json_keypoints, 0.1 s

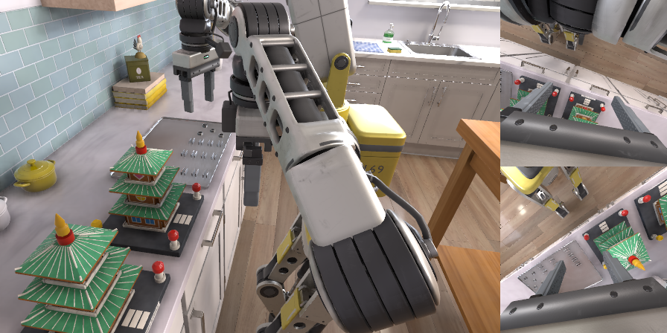R 327 -43 1225, 0 0 -100, 46 89 0, 70. L 200 259 1233, 0 0 -100, 0 100 0, 110. Base. Camera 206 669 1516, -1 -84 -55, -100 -2 4
{"right": {"points": [327.0, -42.7, 1345.2, 306.4, -82.8, 1225.3, 347.9, -3.1, 1225.2]}, "left": {"points": [199.4, 259.3, 1352.7, 199.6, 324.1, 1232.6, 199.8, 194.1, 1232.8]}, "base": [0.0, 0.0, 0.000]}

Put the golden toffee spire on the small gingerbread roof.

{"done": true}
